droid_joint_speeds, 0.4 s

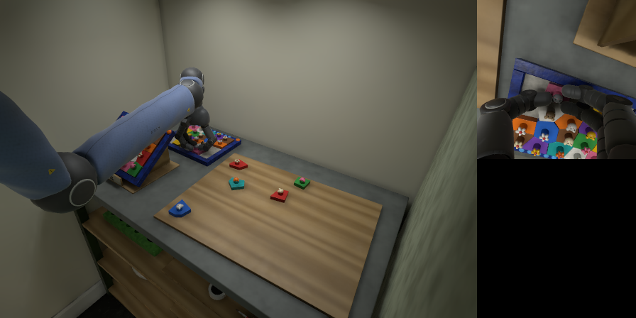R joints 23 0 14 79 -27 -102 -69, 832 -322 28, 1 1 -100, 12 99 1, 14, tips 0 -19 158, 15 18 160, -15 17 160. Torso joints 924. Base. Camera -20 -671 563, 82 18 -54, 23 -97 2

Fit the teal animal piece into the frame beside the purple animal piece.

[0.01, -0.03, 0.04, 0.07, 0.00, -0.08, -0.01, 0.91, 0.000, 0.000, 0.000, 0.000, 0.000, 0.000, 0.000, 0.000, 0.000, 0.000, 0.000, 0.000, 0.000]
